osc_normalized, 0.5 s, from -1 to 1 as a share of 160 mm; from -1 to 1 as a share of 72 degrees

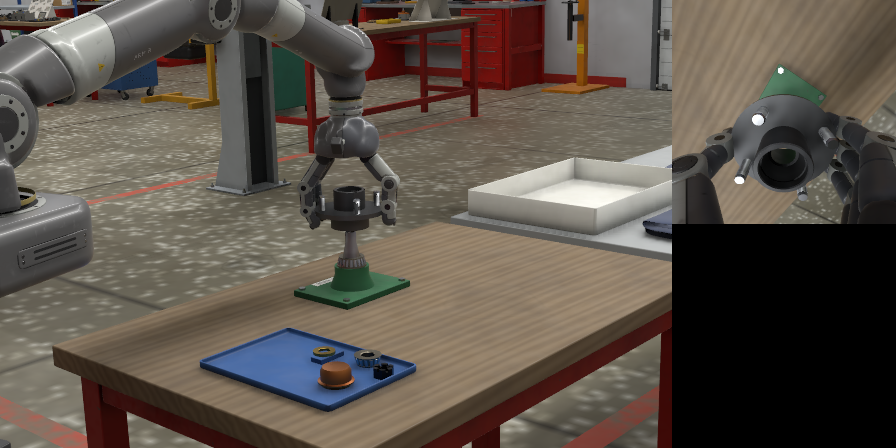R 804 -87 145, 0 0 -100, -27 96 0, 111, tips 0 -71 176, 30 56 178, 0 64 178, -30 55 178. Base. Camera -849 -1024 599, 84 49 -24, 50 -87 -4

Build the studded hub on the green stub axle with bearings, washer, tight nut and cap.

[-0.001, 0.003, -0.313, 0.000, 0.000, 0.000, -0.26, 0.000, 0.000, 0.000, 0.000, 0.000, 0.000, 0.000, 0.000, 0.000, 0.000, 0.000, 0.000, 0.000, 0.000, 0.000]
